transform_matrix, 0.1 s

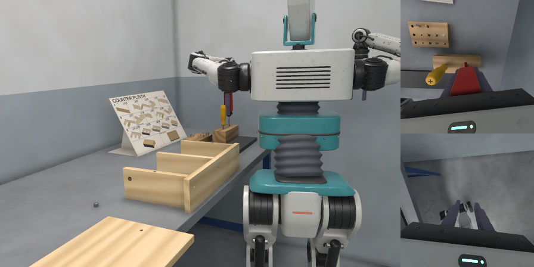R 360 -290 247, 0 -1 -100, -51 -86 1, 44. L 589 291 146, 0 -1 -100, 99 -12 0, 42. Base. Camera -1170 148 420, 96 17 -21, 16 -99 -3
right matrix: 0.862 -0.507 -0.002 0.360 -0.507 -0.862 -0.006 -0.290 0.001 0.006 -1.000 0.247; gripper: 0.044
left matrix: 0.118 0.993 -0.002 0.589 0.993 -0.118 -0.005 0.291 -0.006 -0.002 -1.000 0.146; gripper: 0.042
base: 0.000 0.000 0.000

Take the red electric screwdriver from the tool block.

left matrix: 0.118 0.993 -0.001 0.590 0.993 -0.118 -0.004 0.291 -0.005 -0.001 -1.000 0.176; gripper: 0.032
